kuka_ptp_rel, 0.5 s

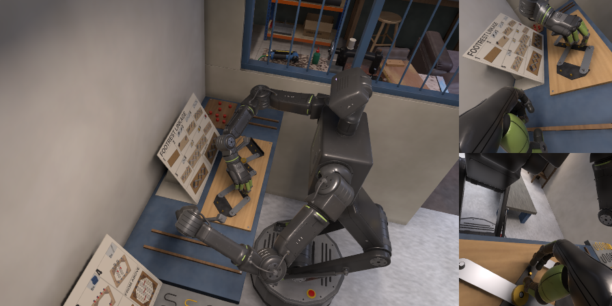R joints 84 14 -99 87 122 -68 -78, 359 49 839, 0 0 -100, -78 62 0, 24, tips 22 33 122, 24 71 125, 7 71 125, -10 40 66, -21 40 59. L joints 43 47 -12 85 -97 100 129, 488 340 921, 0 0 -100, -38 93 0, 18, tips 17 -24 106, 17 -70 108, 6 -43 74, -10 -40 66, -21 -39 60. Torso joints 367. Base. Camera 270 936 1950, 12 -69 -71, -98 -21 4

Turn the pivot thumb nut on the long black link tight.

R: PTP_REL {A1 1.30, A2 5.02, A3 -1.57, A4 4.12, A5 0.95, A6 0.25, A7 -1.90}
R: GRIP(38.1)
R: SET_thumb({thumb_x -4.1, thumb_y -5.1, thumb_z 0.4})
L: PTP_REL {A1 -0.22, A2 0.21, A3 0.25, A4 0.70, A5 0.20, A6 0.08, A7 0.41}
L: GRIP(17.8)
SET_base({forward 0.1, left 0.3, turn_left 0.04})
